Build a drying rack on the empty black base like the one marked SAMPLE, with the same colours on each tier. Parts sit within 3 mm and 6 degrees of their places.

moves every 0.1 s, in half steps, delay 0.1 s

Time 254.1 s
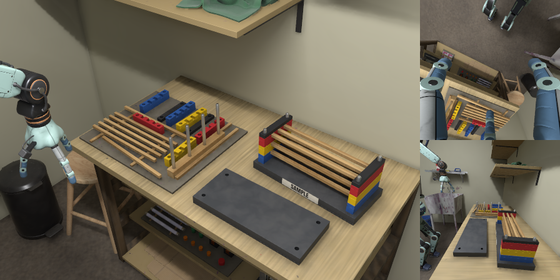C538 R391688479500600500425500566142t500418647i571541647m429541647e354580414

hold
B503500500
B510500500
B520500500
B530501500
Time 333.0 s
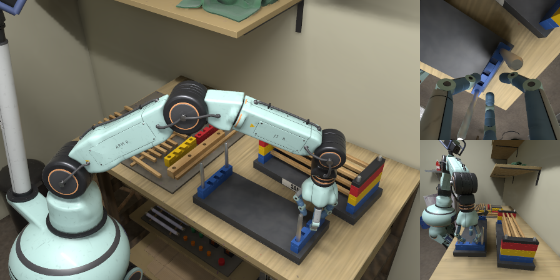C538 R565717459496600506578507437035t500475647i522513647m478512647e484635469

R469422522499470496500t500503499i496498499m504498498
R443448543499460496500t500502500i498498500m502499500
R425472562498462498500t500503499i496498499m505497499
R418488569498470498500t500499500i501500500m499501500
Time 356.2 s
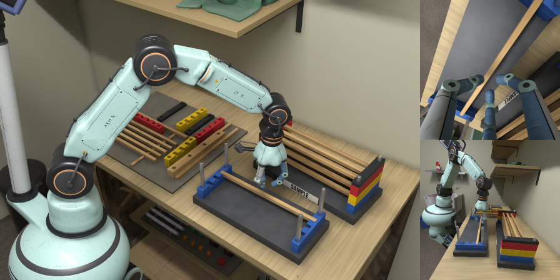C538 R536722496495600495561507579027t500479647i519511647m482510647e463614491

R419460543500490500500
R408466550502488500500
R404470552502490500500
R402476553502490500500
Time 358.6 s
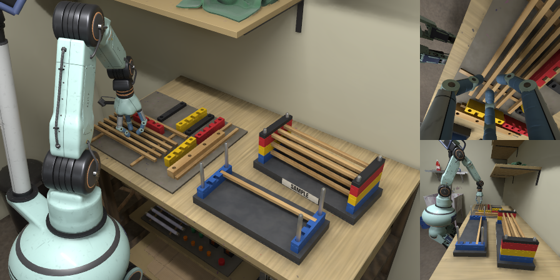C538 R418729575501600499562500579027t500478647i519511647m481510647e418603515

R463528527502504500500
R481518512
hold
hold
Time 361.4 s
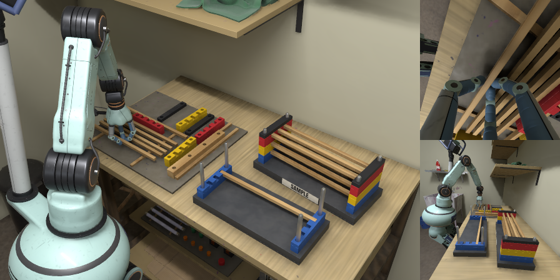C538 R413740579500600500563500577010t500482647i508506646m491506645e417610526

R500456500
R500462500
R500472500
R500486500
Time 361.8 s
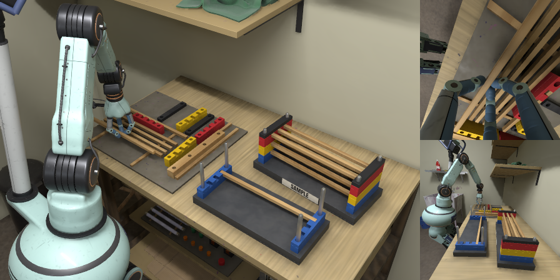C538 R413733579500600501563500577009t500482647i507506645m491506645e417606520

R500494500
hold
hold
R517488488
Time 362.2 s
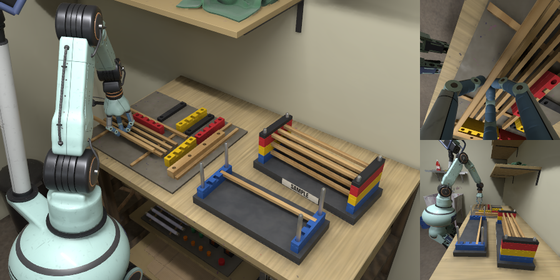C538 R413733579500600500563500577009t500482647i507506645m491506645e417606520

R537474473
R561472454500496500500
R577476440498494500500
R586478435496496501500
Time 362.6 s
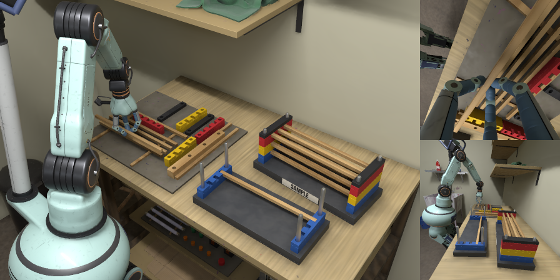C538 R427727568499600500561500579009t500482647i507506645m491506645e420601510

R590480434496496499500i497495498m502496499
R588482434496496499500
R590480434496494499500
R589476438498494498500
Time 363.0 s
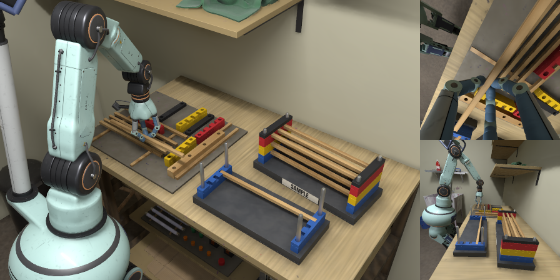C538 R444723556499600498559502581009t500482647i507506646m491506645e423598500

R591474438498494498500
R591474438496496499500
R591474440496496499500
R591474440496496499500
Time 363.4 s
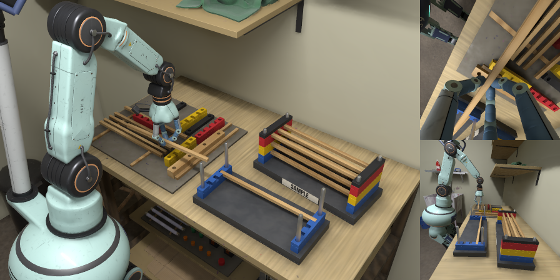C538 R464718542499600497556503583009t500482647i507506646m491506645e423596494

R593474440
R593478438496498499500
R593484438
R595490438i498494498m501496498
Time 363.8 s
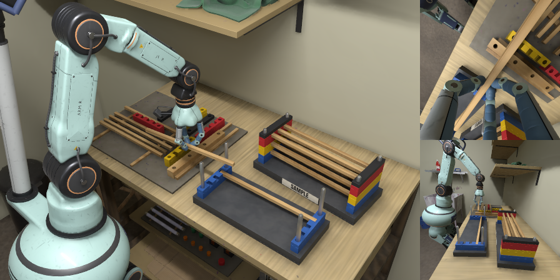C538 R483713528499600495554504584009t500482647i507506646m491506645e427597492

R593494436498502498500
R590500434496504497500
R592508434496504497500
R592516432496504499500
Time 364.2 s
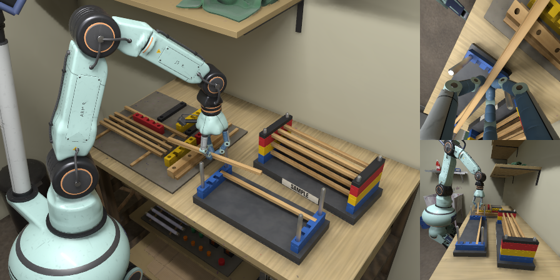C538 R505713512500600493556505582009t500482647i508506646m491506645e436600493

R590520430496506499500
R586526433498506498500
R584532435498508496500i497496498m503497499
R581538437498508496500
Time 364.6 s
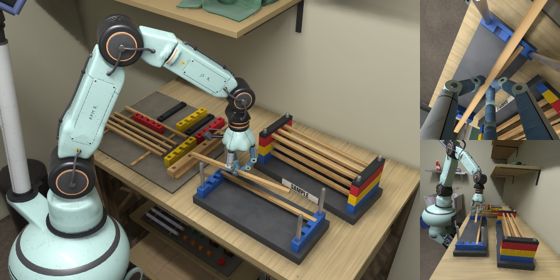C538 R522718499500600492560506580009t500482647i507506645m491506645e451606491

R573544442498506498500
R553544457498506498500
R531540476
R515524490
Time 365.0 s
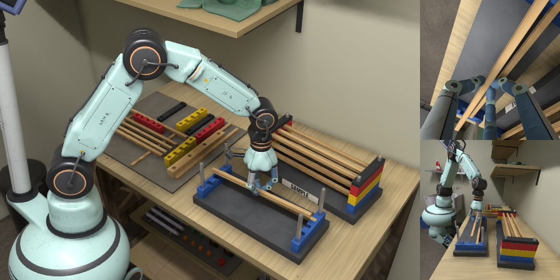C538 R533728489500600491563507577009t500482647i507506645m492506645e462614489

hold
hold
hold
R498510502498502498500
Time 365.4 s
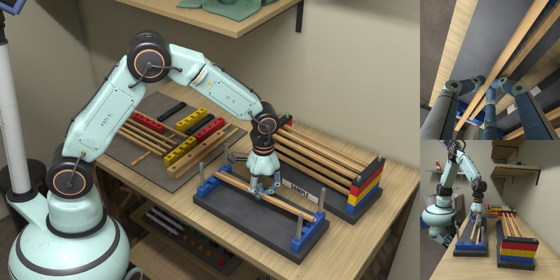C538 R534728489501600491563507577009t500482647i507506645m492506645e463614489

R498518500
R496518497
R493512491
R490508497502500502500
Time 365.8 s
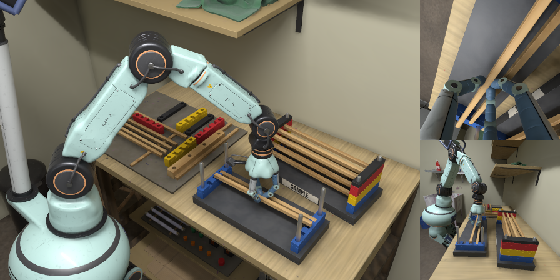C538 R533731488501599490564507576009t500482647i507506645m492506645e464615489

R489506505504500503500
R495506507505500507500
R500504502507500509500
R504504503507502507500
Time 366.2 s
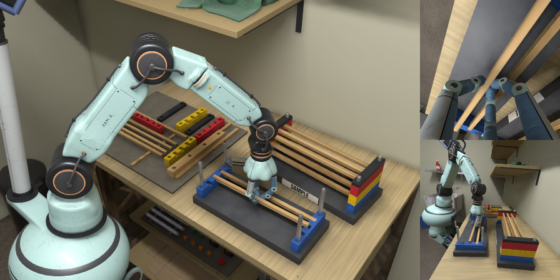C538 R532732489496600495564507577009t500482647i506506645m492506645e465616489

R507504505
R504508501500500500500
R500512498498498496500
R498510498
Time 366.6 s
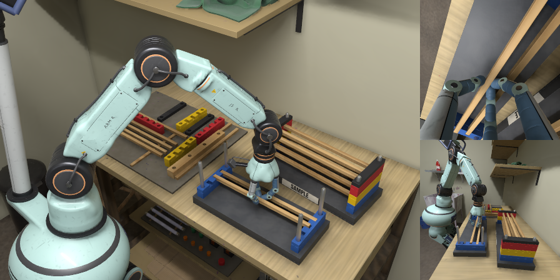C538 R532735489497600494564506577009t500482647i507506645m492506645e467617489

hold
hold
Rt500503499i498498499m501498499
Rt500499500i500499500m501500500
Rt500498500i502501500m498501500
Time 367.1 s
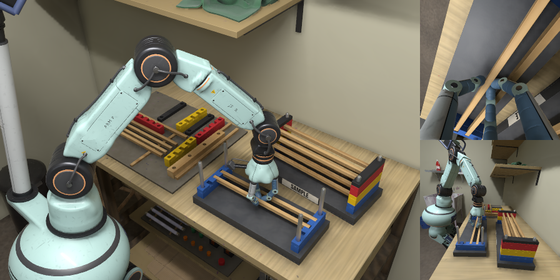C538 R532735489497600494564506577009t500481647i507506646m492507645e467617489

Rt500496500i504502500m496502500
Rt500496500i505502500m495502500
hold
Rt500501500i506503501m495502501
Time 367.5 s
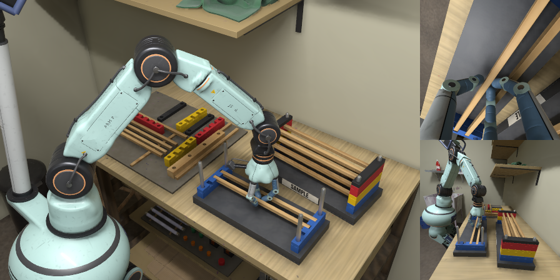C538 R532735489497600494564506577017t500477647i510508646m488508645e467617489

Ri506502501m496502501
R500488500m496501501
R500464500
R502450498i502500500
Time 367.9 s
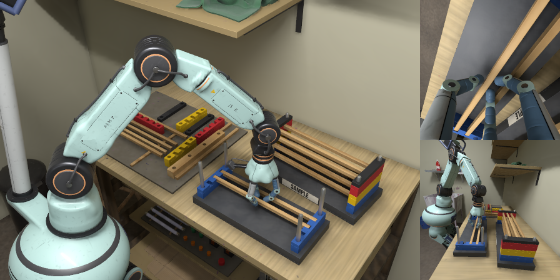C538 R532733489497600494564506577023t500479647i516510646m484510646e465616489

R500450498
R500462500i501500500
hold
hold
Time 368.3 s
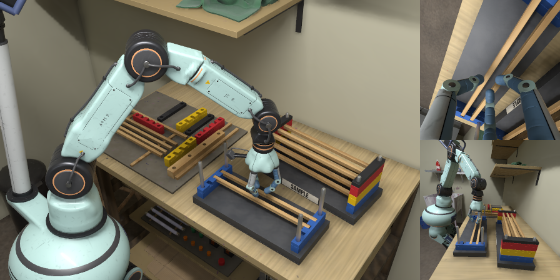C538 R532723489497600494564506577024t500479647i517510646m483510646e462613488

R502500500
Rm499500500
R493492507t500499499i502501500m498501500
R478476519
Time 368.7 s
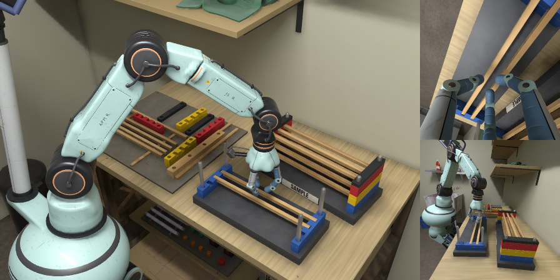C538 R532723489497600494564506577025t500479647i517510646m483510646e461613488

R458464534t500499500
R438462550500498500500
R423464564
R418468571502498500500
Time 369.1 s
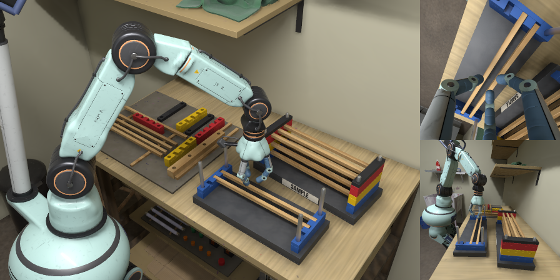C538 R522716498497600494563506577028t500478647i519511647m481511646e449605491

R416476569502498500500
R416480569
R414484569502498502500
R414490569
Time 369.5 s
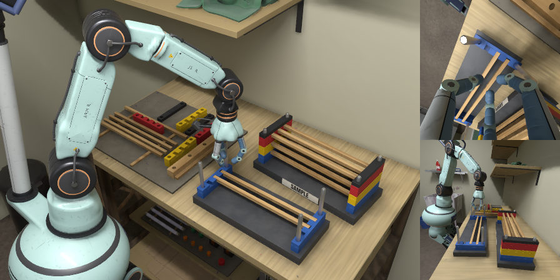C538 R502710515498600495562505578028t500478647i519511647m481511646e435599492

R412498570
R414504567502500500500
R414510567502502500500
R414516567
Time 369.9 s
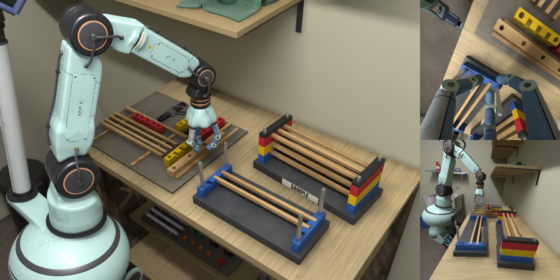C538 R485710528499600495562504578028t500478647i519511647m481511646e426597492

R414524567502502502500
R417528565504504501500
R417532565
R416534567502504500500
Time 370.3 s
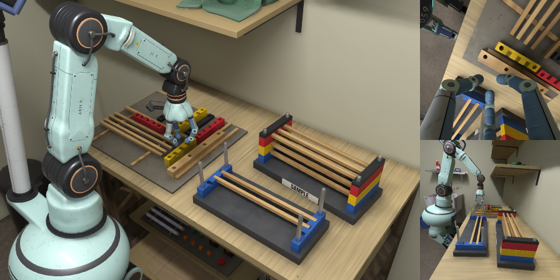C538 R467716543499600497564503577028t500478647i519511647m481511646e424597495

R418534567
R418534567502502502500
R418532569504502501500
R418528573
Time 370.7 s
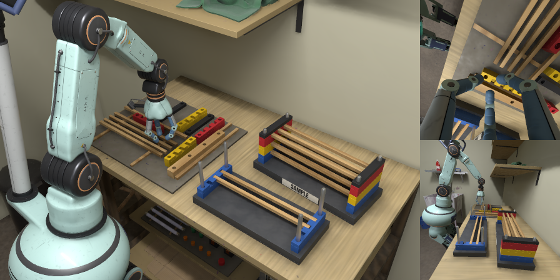C538 R449723557500600497565502576028t500478647i519511647m481511646e424599503

R417524577
R419522575502500500500
R421522575502498500500
R424520572
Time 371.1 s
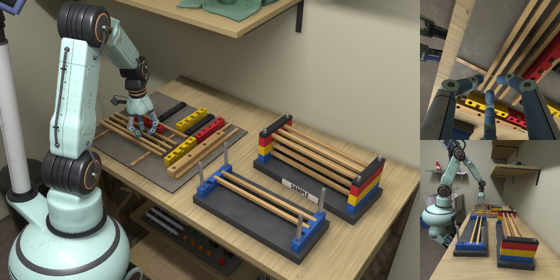C538 R431728573501600498565501576028t500478647i519511647m481511646e421604515

R435520563504498501500
R455522546
R475518525502498500500
R491510509
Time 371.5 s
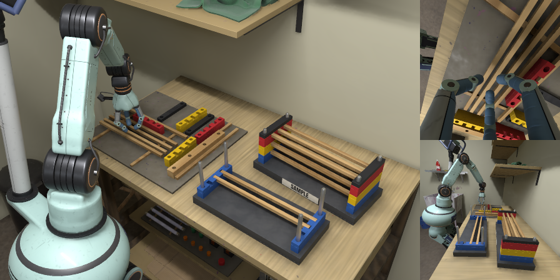C538 R419732585501600500564500577028t500478647i519511647m481511646e418608523

R498502502
hold
hold
R499522496500500502500
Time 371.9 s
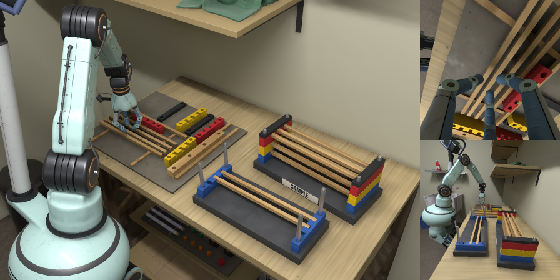C538 R418733585501600500564500577028t500478647i519511647m481511646e418609524

R497540492
R497544494
R498534498502500500500
R498520496
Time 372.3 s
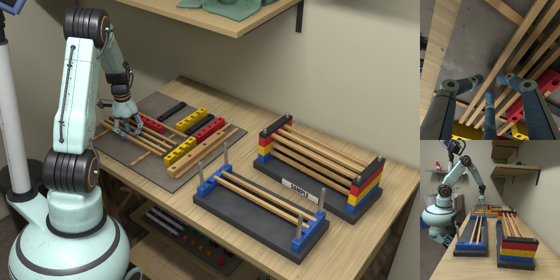C538 R418742584500600500564500577028t500478647i519511646m481511646e419612528

R497506494
R495500493
R493500493
R498504500
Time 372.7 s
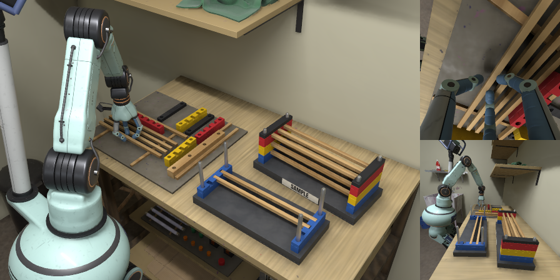C538 R417742583500600501564499577028t500478647i519511646m481511646e418611528

R503510506
R505512505
R502510502
hold
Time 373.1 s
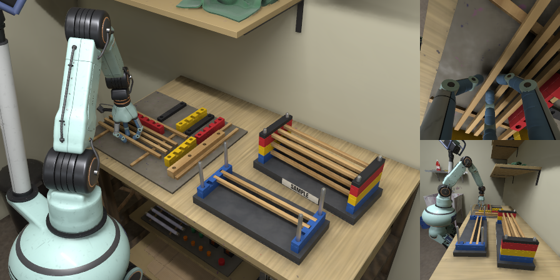C538 R417744584500600500564500577028t500478647i519511646m481511646e419613529

hold
Rt500505500i496498500m504498500
hold
Rt500505500i496498500
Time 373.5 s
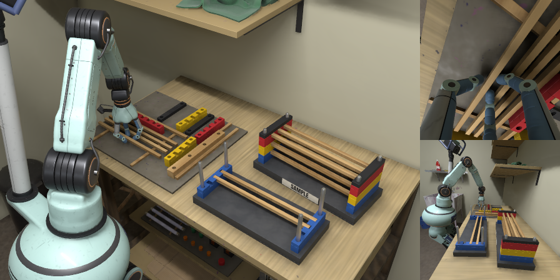C538 R417744584500600501564500577022t500481647i517510647m484510646e419613530

Rt500505500i496498500m504498500
Rt500501500i496497500m504498500
Ri496497500m499500500
Ri495497500m499500500
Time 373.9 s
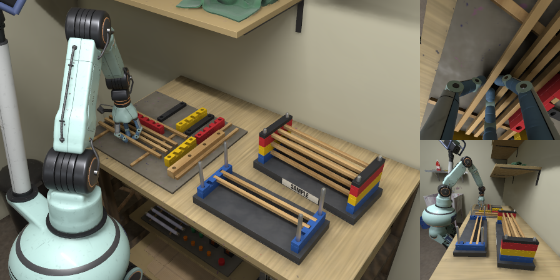C538 R417744584500600501564500577017t500483647i514508647m486509647e419613530

Ri495496499
Ri494496499
Rt500504498i497497498m503498499
Rt500508497i494495496m507495497
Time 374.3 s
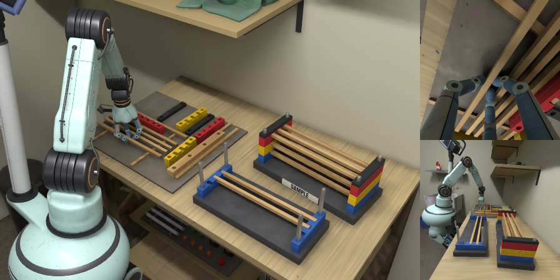C538 R417744584500600501564500577015t500482647i510507647m486509647e419613530

hold
R500498500t500508497
R500486500t500507497i496494497m502497498
R500472500i497494497
